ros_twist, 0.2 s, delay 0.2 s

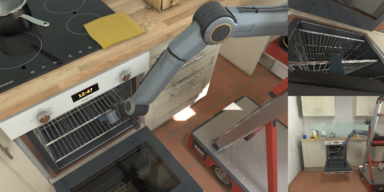R 474 721 532, 60 34 -72, -22 94 25, 0. Camera -189 947 1515, 52 -37 -77, -59 -81 -1

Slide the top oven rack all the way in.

twist: {linear: {x: 0.009, y: -0.002, z: 0.000}, angular: {x: 0.00, y: 0.00, z: -0.01}}
gripper: {position: 0.000}
